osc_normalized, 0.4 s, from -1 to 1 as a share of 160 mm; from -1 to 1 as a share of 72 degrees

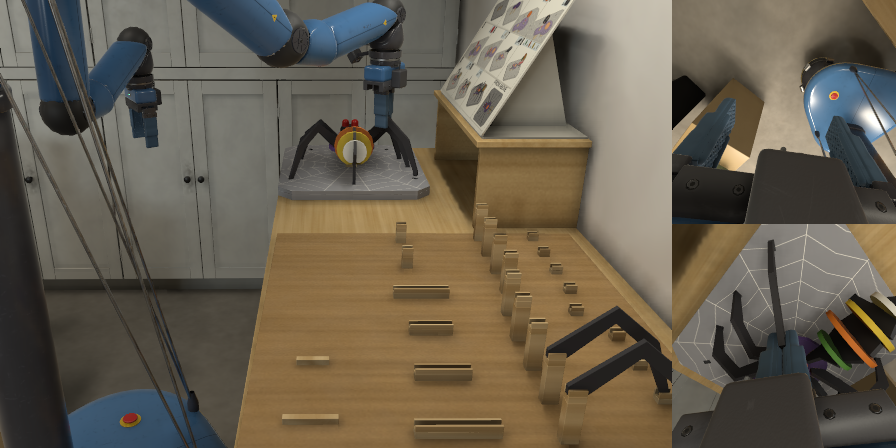R 662 -22 137, 0 0 -100, -92 -39 0, 5. L 270 420 56, 0 1 -100, 0 -100 -1, 94. Base. Camera -185 -1131 470, 51 77 -38, 84 -55 1

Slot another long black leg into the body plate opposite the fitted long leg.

[-0.001, -0.004, -0.061, 0.000, 0.000, 0.000, 0.99, 0.000, 0.000, 0.000, 0.000, 0.000, 0.000, -1.00, 0.000, 0.000, 0.000]
